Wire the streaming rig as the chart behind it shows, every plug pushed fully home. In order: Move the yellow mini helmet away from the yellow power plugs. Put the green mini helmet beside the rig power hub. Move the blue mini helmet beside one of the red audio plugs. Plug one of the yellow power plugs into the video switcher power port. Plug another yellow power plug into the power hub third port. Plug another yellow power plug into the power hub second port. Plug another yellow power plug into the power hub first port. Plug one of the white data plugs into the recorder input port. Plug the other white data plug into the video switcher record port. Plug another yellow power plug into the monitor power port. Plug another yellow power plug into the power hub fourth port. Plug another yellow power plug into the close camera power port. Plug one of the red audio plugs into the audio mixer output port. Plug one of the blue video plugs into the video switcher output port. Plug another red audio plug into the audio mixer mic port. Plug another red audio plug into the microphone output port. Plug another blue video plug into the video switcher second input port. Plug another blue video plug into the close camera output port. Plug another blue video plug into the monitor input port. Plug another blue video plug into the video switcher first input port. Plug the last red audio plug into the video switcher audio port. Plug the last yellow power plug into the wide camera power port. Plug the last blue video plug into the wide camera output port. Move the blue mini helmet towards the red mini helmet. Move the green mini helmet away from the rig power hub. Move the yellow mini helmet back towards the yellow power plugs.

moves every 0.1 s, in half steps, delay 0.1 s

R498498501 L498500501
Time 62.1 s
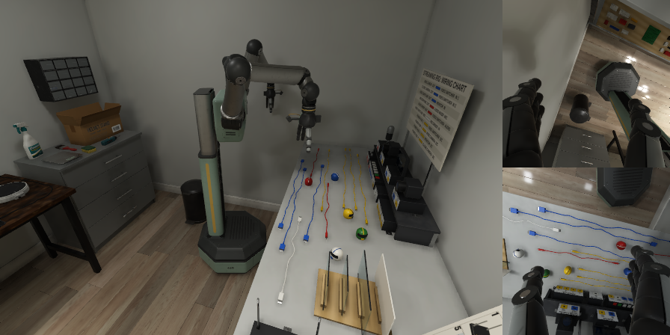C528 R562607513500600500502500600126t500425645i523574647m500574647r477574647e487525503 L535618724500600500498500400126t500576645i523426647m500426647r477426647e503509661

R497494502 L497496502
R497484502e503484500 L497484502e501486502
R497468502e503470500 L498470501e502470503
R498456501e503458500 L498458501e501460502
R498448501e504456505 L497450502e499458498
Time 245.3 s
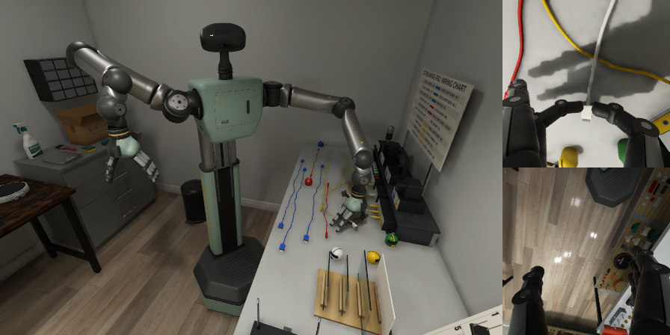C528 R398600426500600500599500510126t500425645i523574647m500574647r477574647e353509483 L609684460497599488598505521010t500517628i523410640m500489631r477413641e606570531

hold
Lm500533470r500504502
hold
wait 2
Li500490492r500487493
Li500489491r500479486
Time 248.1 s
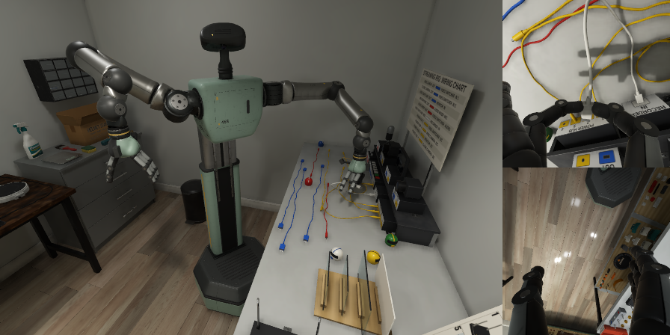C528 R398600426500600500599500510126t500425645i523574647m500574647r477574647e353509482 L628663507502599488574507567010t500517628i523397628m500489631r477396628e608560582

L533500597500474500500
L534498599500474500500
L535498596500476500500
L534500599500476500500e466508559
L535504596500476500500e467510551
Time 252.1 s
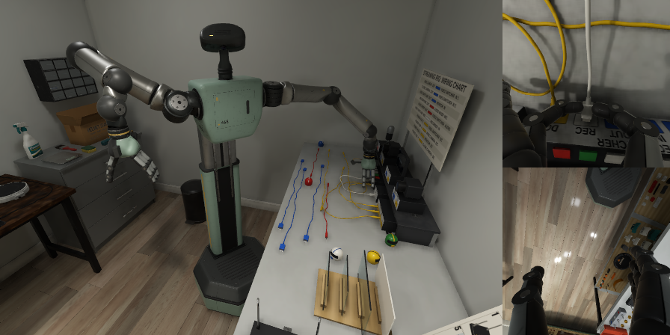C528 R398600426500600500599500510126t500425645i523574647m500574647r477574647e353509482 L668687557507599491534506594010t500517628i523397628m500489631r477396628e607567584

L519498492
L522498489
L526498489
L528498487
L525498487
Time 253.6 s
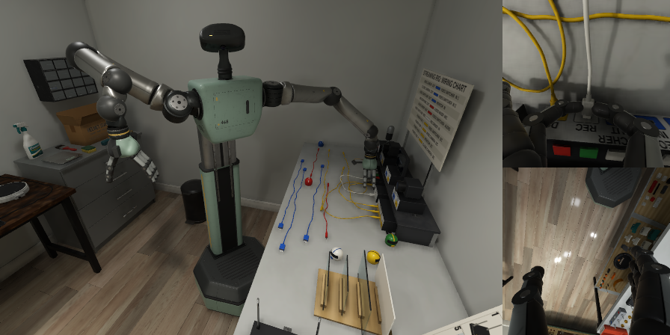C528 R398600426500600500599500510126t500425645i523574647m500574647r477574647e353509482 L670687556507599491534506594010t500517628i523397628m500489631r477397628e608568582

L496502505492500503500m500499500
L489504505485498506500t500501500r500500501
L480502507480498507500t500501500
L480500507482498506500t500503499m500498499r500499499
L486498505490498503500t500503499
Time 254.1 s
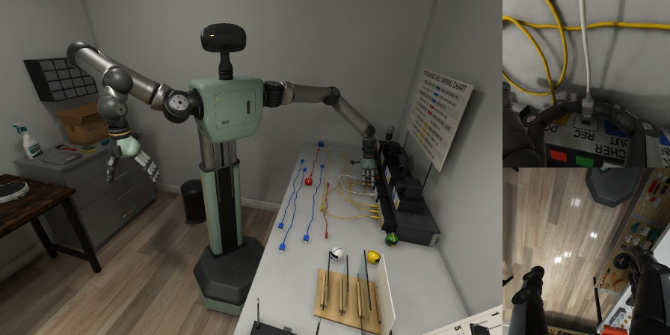C528 R399600426500600500599500510126t500425645i523574647m500574647r477574647e353509482 L667688557503598480533518593014t500519629i523397628m500487631r477397629e606568587

L493498500496500501500t500503500m500497500
Lt500501500m500497500
Lt500498501i500500501m500498500
Lt500497501
Lt500497501i500501501m500502500r500500501
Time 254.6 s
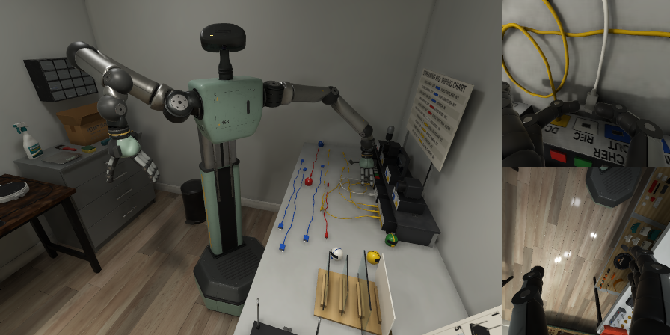C528 R399600426500600500599500510126t500425645i523574647m500574647r477574647e353509482 L666689557502597477533521592019t500520628i523396628m500484631r477397628e606568589

Lt500495501m500505500
L498498501t500495500m500505500
Lm500504500
Lt500496500
Lt500501500
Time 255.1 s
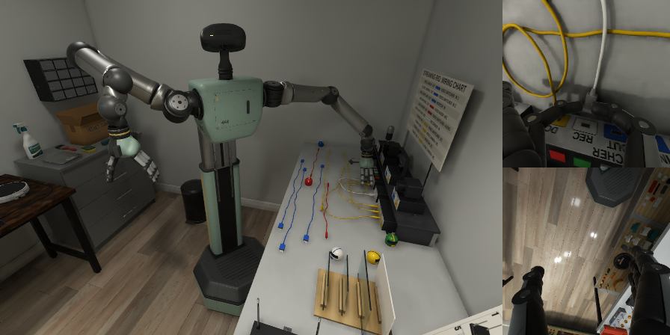C528 R399600426500600500599500510126t500425645i523574647m500574647r477574647e353509482 L666688557503597477533521592009t500515629i523397629m500488631r477397629e605568589

Lt500498499i500502502m500506497r500502502
Lt500494496i500505504m500513493r500506505
Lt500490494i500506505m500516490r500506505
Lt500499501i500498499m500496502r500498498
Lr500496496
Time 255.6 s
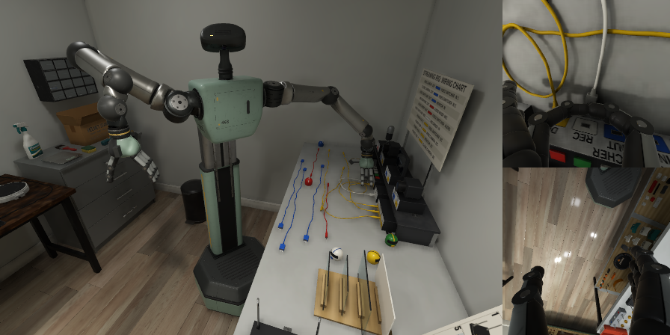C528 R399600426500600500599500510126t500425645i523574647m500574647r477574647e353509482 L666689557503597477533521592000t500511626i523402633m500497626r477402633e605568589

L502498499m500493504
L508498497
L511498495
L511498495
L510498493
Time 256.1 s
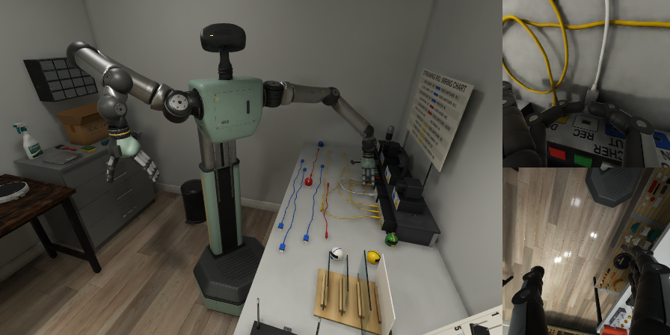C528 R399600426500600500599500510126t500425645i523574647m500574647r477574647e353509482 L668689556502597477533521592004t500512629i523398629m500490630r477398629e606568587

L511498495
L506498495
hold
L494498502r500499499
L491498504
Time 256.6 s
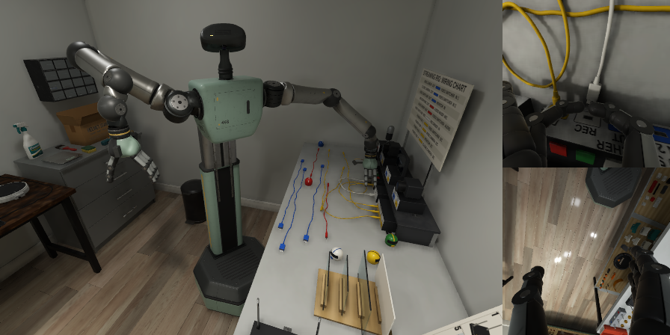C528 R399600426500600500599500510126t500425645i523574647m500574647r477574647e353509482 L670689555502597477533521592004t500512629i523398629m500490631r477398629e607570584

L492498506
Lr500500501
Lr500500501
hold
Lt500501501
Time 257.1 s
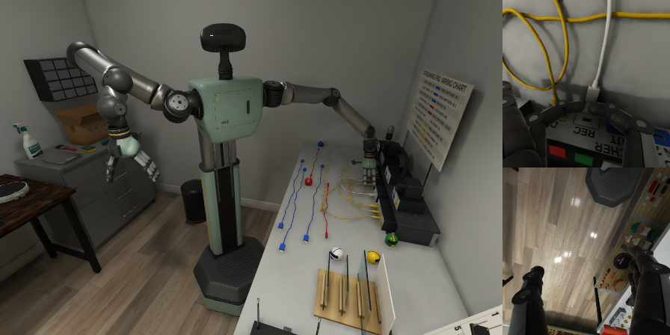C528 R399600426500600500599500510126t500425645i523574647m500574647r477574647e353509482 L669689556502597477533521592004t500512629i523398629m500490631r477397629e606569585

hold
L497496500t500503501m500498500
L492490503t500507501m500494500
L485482506t500510500m500491500
L483480510503502498500t500507500
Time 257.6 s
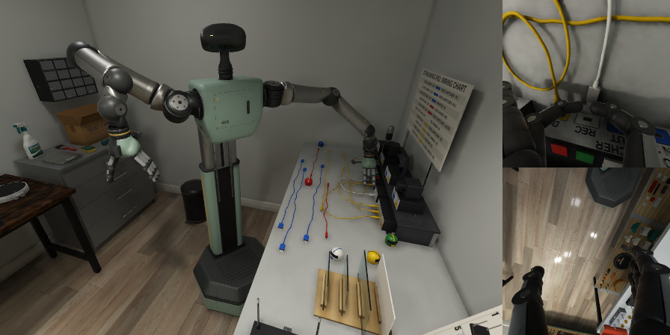C528 R399600426500600500599500510126t500425645i523574647m500574647r477574647e353509482 L668687556502597477533521592011t500515629i523398629m500487630r477398630e606568586

L483480510509506496500
L484486512517510493500
L487492509523514491500
L492496506515510494500
L497496502506504498500
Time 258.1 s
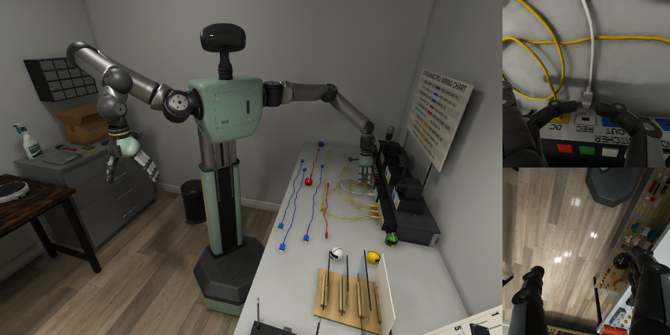C528 R398600426500600500599500510126t500425645i523574647m500574647r477574647e353509482 L665684559507599489541507591022t500521629i523398629m500481631r477398630e605565592

hold
hold
L497510502
L495522504500502500500
L495528504500504500500
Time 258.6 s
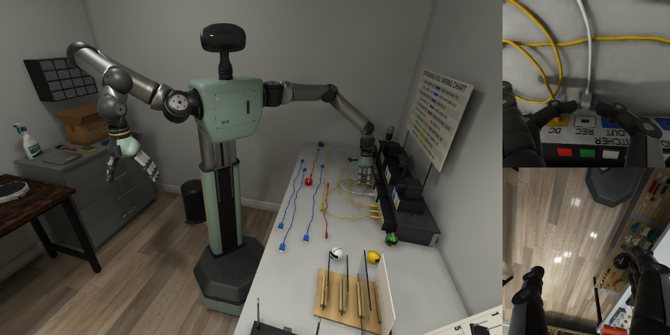C528 R398600426500600500599500510126t500425645i523574647m500574647r477574647e353509482 L665686559507599490542506591023t500521629i523398629m500481631r477398630e605565591

L497528502499504498500
L498524501
L498516501
L497508500
hold
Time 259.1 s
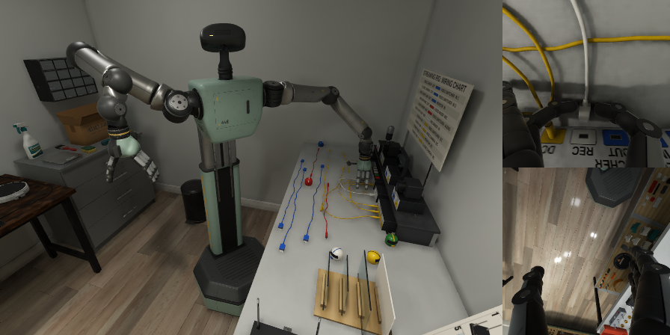C528 R398600426500600500599500510126t500425645i523574647m500574647r477574647e353509482 L664692560508599490544506590022t500520628i523398629m500481630r477398630e606568588

hold
L497506500t500501502
hold
L496504495
L497502492t500502503m500500501
L497504492
